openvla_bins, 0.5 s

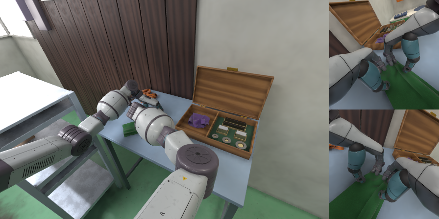R -53 89 1001, 0 63 78, 85 -41 33, 38, tips 22 29 153, 30 87 154, 6 87 154. L -73 50 1055, 15 90 41, -99 14 6, 40, tips 21 -28 153, 30 -88 155, 6 -88 155. Base. Camera 1554, -8 -79 -61

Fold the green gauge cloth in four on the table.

128 129 128 128 128 128 86 128 127 129 128 128 128 128 129 129 129 131 129 128 128 128 83 128 127 128 128 129 128 128 129 128 128 128 128
